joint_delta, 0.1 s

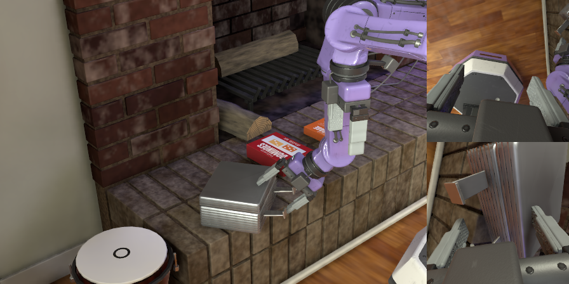R joints 111 -8 -2 117 14 55 -94, 477 -306 66, 62 -34 -71, 62 -34 71, 94. L joints 123 16 73 98 92 96 -134, 424 -17 370, 0 0 -100, 0 -100 0, 94. Torso joints 326. Camera 850 971 933, -15 -87 -47, -98 20 -5

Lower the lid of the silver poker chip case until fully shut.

R498506487528460545512500 L501500500499500501499500
